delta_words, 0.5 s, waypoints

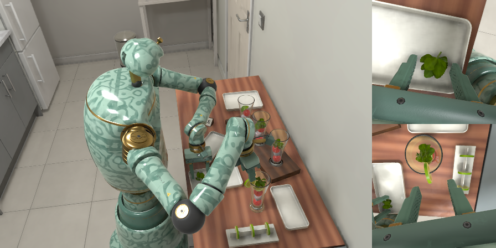R 147 842 743, 17 98 7, 35 1 -94, 44. L -20 1055 932, 4 95 -31, -100 1 -10, 55. Base. Camera 1083, -5 64 77, 100 8 0

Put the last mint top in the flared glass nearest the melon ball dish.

R right 0 L right 0 tipaway 0 close 17 B500500500
